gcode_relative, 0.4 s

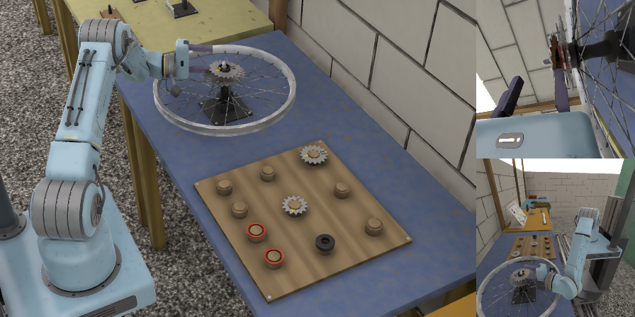R 561 448 947, 90 -43 -6, -5 2 -100, 54. Base. Camera -16 -909 1949, 33 66 -67, 89 -45 -1

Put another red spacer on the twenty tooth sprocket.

G91 G1 X-24.7 Y-28.4 Z18.8 A2.7 B6.0 C4.9 S54.2
